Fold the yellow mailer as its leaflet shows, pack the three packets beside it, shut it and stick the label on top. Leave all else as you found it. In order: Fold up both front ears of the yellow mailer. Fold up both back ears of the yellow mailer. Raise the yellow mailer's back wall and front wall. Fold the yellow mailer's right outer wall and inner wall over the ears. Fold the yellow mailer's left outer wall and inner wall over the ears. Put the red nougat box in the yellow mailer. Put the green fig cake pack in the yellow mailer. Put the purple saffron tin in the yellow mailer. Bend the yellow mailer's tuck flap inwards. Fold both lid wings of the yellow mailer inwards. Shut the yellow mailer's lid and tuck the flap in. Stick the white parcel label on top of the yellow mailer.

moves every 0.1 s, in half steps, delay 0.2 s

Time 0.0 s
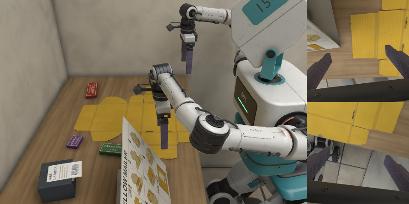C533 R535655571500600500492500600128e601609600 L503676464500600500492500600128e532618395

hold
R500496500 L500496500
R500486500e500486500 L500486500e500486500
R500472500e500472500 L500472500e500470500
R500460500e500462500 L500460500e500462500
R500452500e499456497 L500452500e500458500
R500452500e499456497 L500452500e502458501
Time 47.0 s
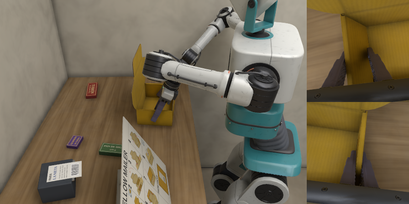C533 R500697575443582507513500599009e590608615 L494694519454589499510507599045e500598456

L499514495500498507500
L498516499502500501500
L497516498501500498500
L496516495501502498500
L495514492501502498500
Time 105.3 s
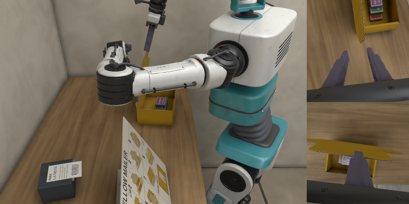C533 R489624551474597504514500599000e569558589 L472653495508593537599497487044e475581397

R533558496501500510500e532508524
R530564497502500515500
R524564498503500518500
R517566499504500521500
R502570501502500520500
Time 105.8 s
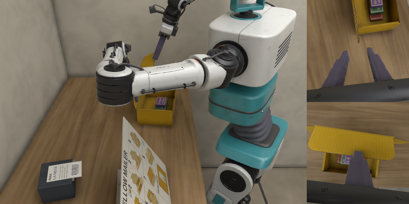C533 R499636549461592505514500599000e579560596 L472653495508593537599497487044e475581397

R485570502502500515500
R469566505502500508500
R461556507
R472532504
R495506501
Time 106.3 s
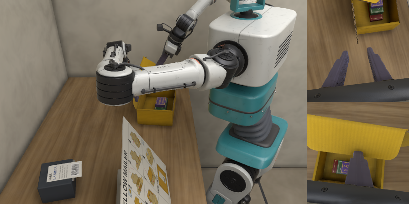C533 R495652550451587507514500599000e577568598 L472653496508593537599497487044e475581397

R527466498
R553430502e552452510
R564416522500500493500
R562420549498506485540
R536432576493528473540
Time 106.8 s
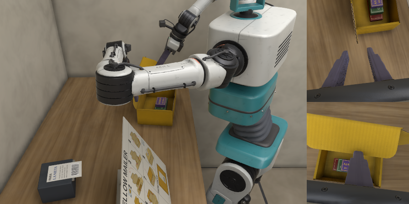C533 R500645551451587507514500599000e580566599 L472653496508593537599497487044e475581397

R509444597491554464540
R492452603487568464540
R486462604485572470540
R482478604486574477521
R474494601486576485500e453504481
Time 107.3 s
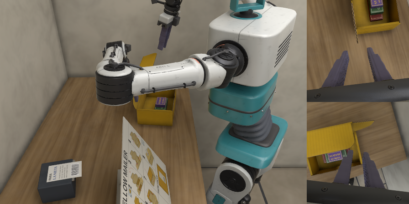C533 R505629575481597512553500585034e587558599 L471653495508593537599497487044e475581397

R462518594489578491500
R455542583491578495500
R452572560492574498500
R452594537492566498500
R458600512491552499500
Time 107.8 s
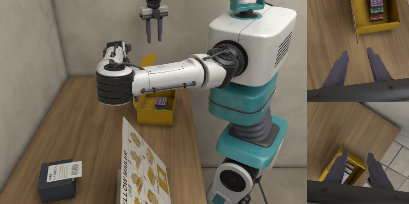C533 R495636600501600504598498521044e569565592 L471653496508593536599497487044e475581397

R465592493489538503500
R474574485489526503500
R483554485492516502500
R492530490496508502500
hold
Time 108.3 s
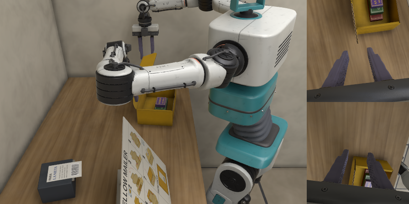C533 R487657600502600494599497488044e559579588 L472653496508593536599497487044e475581397

hold
hold
R497498482481500505500 L504512524501502503500
R494496464463500508500 L507522546
R496498465460500508500 L508524552501502503500
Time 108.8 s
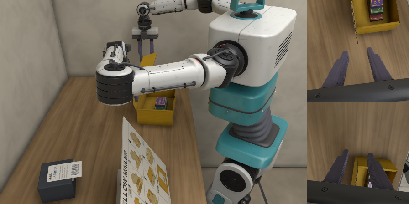C533 R486659598501600491599498486044e558582588 L471653496508593537599497487044e475581397

R496496467465500507464 L508520545501502503464
R498496480479500504500 L504510524
hold
R499498497 L500500500
R501500498500500500500
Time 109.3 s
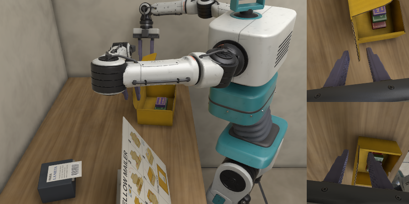C533 R485658590495593463599499486027e558588589 L473658507506593537599499485019e470581408

hold
R502500501500504500500 L500500500500498500500
R503500499500520500500 L503500499500482500500e502490501
R507500500500538500500e552478541 L508498498500462500500
R518500497502550501500 L519498500500448500500
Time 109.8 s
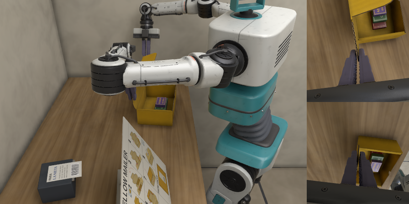C533 R485658590494593463599499483006e559588590 L473658507506593537599499487007e470581408

R526498492500558500500 L528500500500442500500
R530498485500566500497 L533502504500434500497e489504538
R530498478500570500500 L534500509498426499500e482506564
R526498472497574501500 L535500516498422499500e481500594
R525500471497578501507 L530502520500420500505e488492612
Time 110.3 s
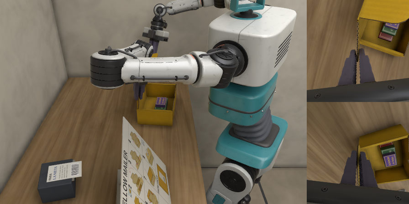C533 R492658587474593474571501430008e582578603 L481658508483593533588500547003e467579416

R519500472500576500510 L529502522500424500500e496490615
R515498474498570499505 L523500521498430499500e505496608
R508500486498544499500 L513500510499456497500e507498562
L504502500e503502518
Le500500500
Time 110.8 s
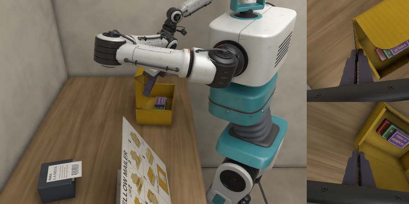C533 R497658580463593492520500402014e588566603 L487658513467593517547500588006e466577441

R499500497
L499500502500498500500
hold
L500500500500500500500
L500500500
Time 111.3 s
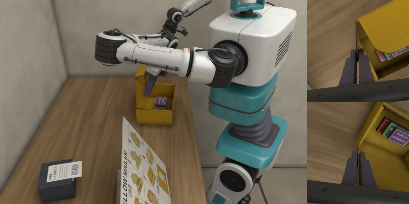C533 R497658580463593493517500401005e588565602 L487658513467593516543500590006e466577443

L500500500500498500500
R501500498500504500500 L502500501500496500500
R501500494500512500500e499504502 L504500505500488500500
R502500485500528500500e496510502 L506500513500472500500
R503500483500534500500e493510500 L509500517500466500500
R502502489500522500500e496504500 L507500511500478500500
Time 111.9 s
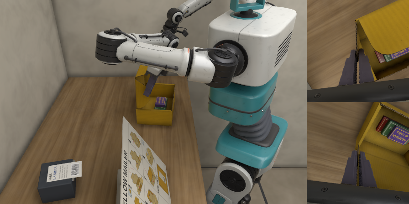C533 R497658579463593496510500401006e588565602 L488658514466593513537500593006e467577445

R498500499500498500506e506510506 L500500500500502500506
R497500510500464500500e519540519 L493500489502536501500
R497500521500438500522e527566525 L491500480503562499522
R504502533498430499500e527562521 L493500470501570498500
R512500542500434500524 L497500458498566499532
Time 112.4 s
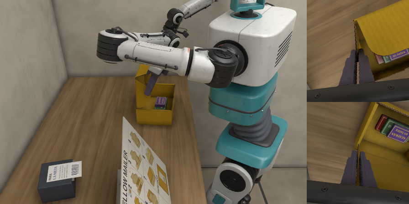C533 R497658580464593492522500403027e590574605 L488658513468593518548499588020e466577442

R515492556507434492500 L499492443491566495500
R516482570513432482513 L497482428482568487513
R497480552519428488500 L481480446478570494500
R472486523524424503500 L467486485479574508500e507480485
R460492508525422513500 L461490507480578518500
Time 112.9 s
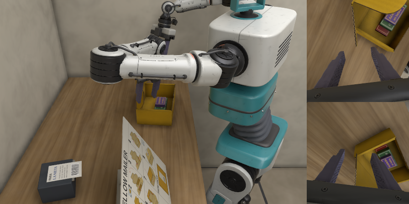C533 R499655594481596480572500430062e588580606 L487655499487596525588500547062e468578416

R457492505524422514500 L458492512482580522500
R458492503522426513500 L460492508483574520500
R461492502519436511500 L464492506485564517500
R476496502512458507500 L475494506491542511500
hold
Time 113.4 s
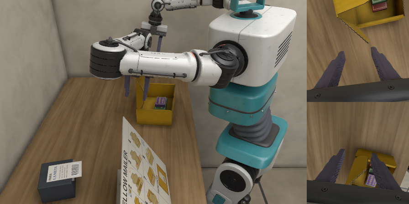C533 R489653595482598487598518497062e577581601 L476653500486598517596518476062e468574417

R497498501502498501500
R500498500
hold
R500502493500500500500 L504502509
R501502482 L507502523
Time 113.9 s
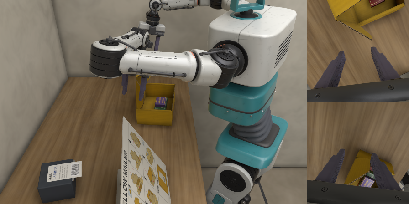C533 R487652595481598489597520510062e574581600 L474652501485598516591520464062e468574418

R503502479e504490500 L508502526
R505502480 L511502521
R510500476 L517502518e499490525
R515500472 L523500521
R515502467 L523500528
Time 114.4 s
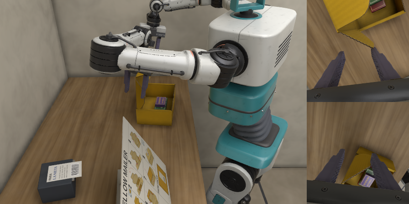C533 R488653590481598489597520510062e575579600 L477653507485598516591520464062e467573425

R510502464 L520500533
R504502463 L513502536
R498502461 L508502537
R494502464 L506502536
R495504466 L505504534
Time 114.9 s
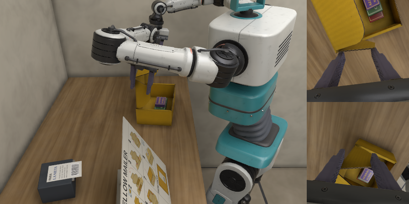C533 R490653580481598489597520510062e576578601 L481653516485598515591520464062e467572436

R514516473 L521516520
R541534483 L543534503
R549540492 L548540494e500508519
R540536496 L539534493
R532536498 L530532493500502500500
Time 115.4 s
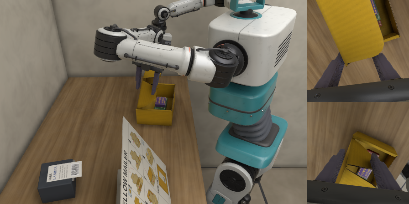C533 R495658574481598489597520510062e578579602 L488658519485598516591520464062e467574442

R524536498 L525536494
R520534498 L519536495
R517534499 L515534498
R512530500 L511530497
R507524500e500502500 L508524498
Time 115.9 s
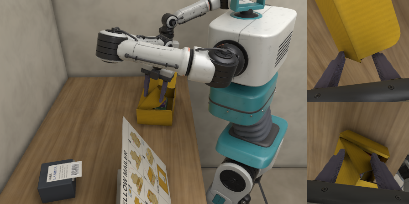C533 R503667574481597489597521510062e584582605 L495667518484597516591521463062e467577447

R504516500 L503512495
R503506499 L498498492
L493476489
L491450488500498500508
L514442485500494504500e506458494
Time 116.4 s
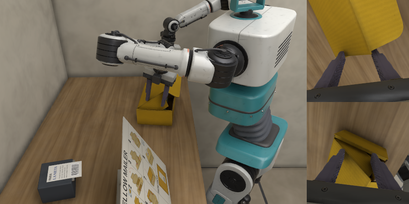C533 R504671574481597489597520510062e585584605 L496668516485597516591520463062e467579446

L545444487499490509500e515452530
L558452516499486509500e526460569
L553458555499482506500e537470597
L546474575497480505500e543480603
L537492574499480506500
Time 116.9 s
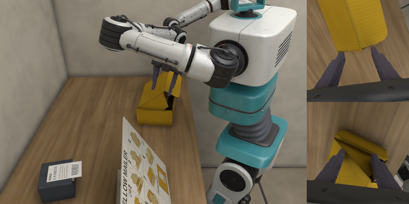C533 R504671574481598489597520510062e585583605 L506654519477596514593526473063e472568458

L528508559500480507500
L516518543499484509500
L509516524499490506500
hold
L500502500
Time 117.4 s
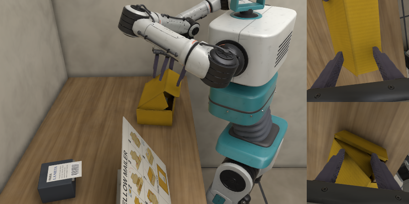C533 R504671574481598489597520510062e585584605 L512655533469595508594532487070e482568477

hold
R500502500500500500494
R501508505501510498500 L500504500499500497500
R502514513502524497500 L504510498500500496500
R503520518503532495500 L502514497500502493500
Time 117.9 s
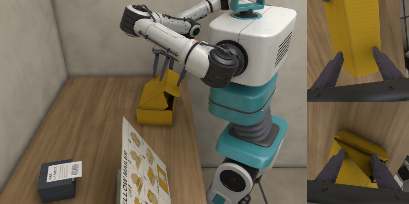C533 R504671574481598490598520508057e585584605 L513656534470595507594531488070e483569478

R504524521503534495500 L500514500498502492500
R496528519502526497500 L497512501500500493500
R487532511 L497512501500500493500
R485526502 L497512501500500493500
R492520502 L496512500499500495500
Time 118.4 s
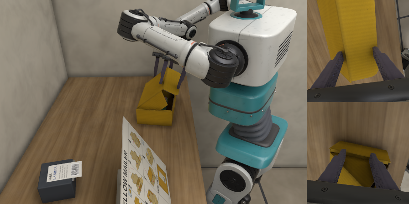C533 R503678578482598495597518485056e582586604 L513659534476597507596525487070e480572476

R496514502 L490514501498500499500
L484520504500500504500
R497514501 L478522505
L474520505501500498500
L472518504500500493500
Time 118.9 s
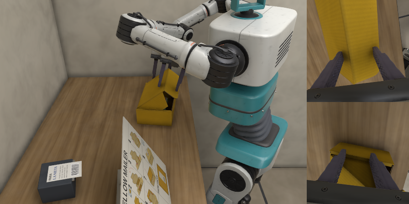C533 R503679578483598495598516485056e581587604 L510663534476597507596525487070e479574476

R496514502 L474516505498500485500
L478516505496500484500
L482518503498500487500
L492520502501500498500e500502500
L500524500502500513500e514496523
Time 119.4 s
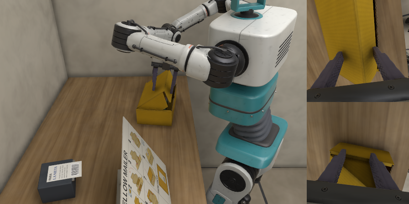C533 R503679578483598495598516486056e581587604 L505667535487599505598514487070e475579471

L507526500504500521500
L510526499504500521500
L512522500502500515500
L513518498500500507507
L517516499499500495500
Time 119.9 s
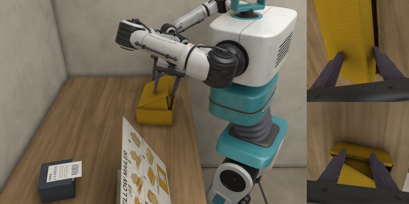C533 R503679578483598495598516486056e581587604 L506673534473596508595528488071e478579475

L522518499497500482500
L520518498496500472500
L515518498495500466500
L512518500496502465500
L507516500496502467500
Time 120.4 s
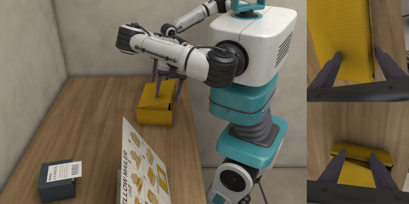C533 R503679578483598495598516486056e581587604 L510677534487599505598513487078e476584474

L503514502497500475500
L502512501498500485500
L502510501498500492500
hold
hold
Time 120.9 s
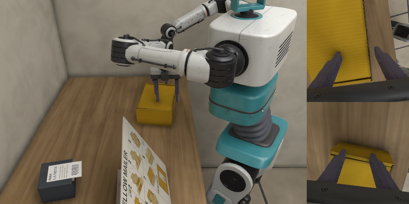C533 R503679578483598495598516486056e581587604 L511680534506600503599494486078e473590469

R497490501 L502482501
R499468506 L497460493500500496476e493472484
R510456530e527478509 L477454460501498498500
R525458552e541476513 L455464424500494500500
R528466559 L429486417500492500500
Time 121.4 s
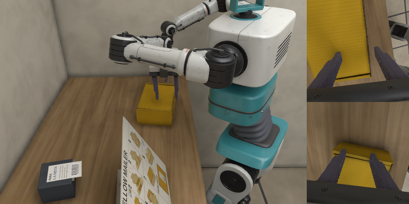C533 R503674581482598495597517486056e584584605 L508673530507600502599493487069e471585464

R524474554 L412508426500492500500
R516478543 L401522440498490503500
R514484532 L394536450499490506500
R508492519 L392542454500492507500
L393544452499490509500
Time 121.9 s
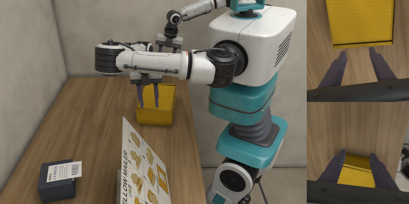C533 R509667593481598495597518486056e593582607 L487674512505600503600495495054e465585442

R500500500 L399540444497490512500e500508453
L404534435498490515500e502502450
L409524422500490516500e506498436
L417516410500490516500
L429504401497490517500
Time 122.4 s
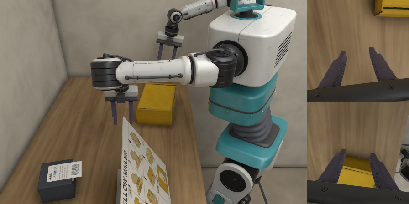C533 R509666595481598495597518486056e594582608 L457686493493600502600507505054e466588423

L439496396496490519500
L448488389496490519500
L457484385497492517500e540494407
L464478385495492516500
L469474385495492516500
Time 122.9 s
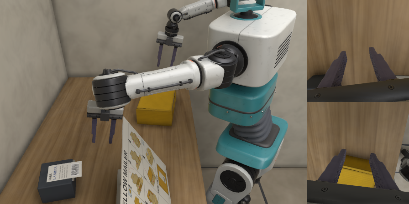C533 R509666595482598495597518486056e594581608 L441684463477597499596523513054e474588397

L475472391495492516500
L480470402496494514500
L485476421497494510500
L490482440496496507500
L494490468497498505500
